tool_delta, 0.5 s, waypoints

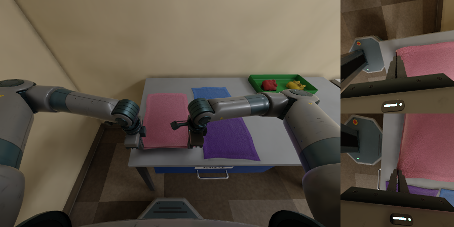R 98 559 279, -1 100 3, 0 -3 100, 5. L -142 560 273, 0 100 3, -1 -3 100, 3. Base. Head 0 49. Camera 1424, 0 75 66, 100 0 0

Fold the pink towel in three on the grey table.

R500501438505500500502 L499502438504500500497 B500500500
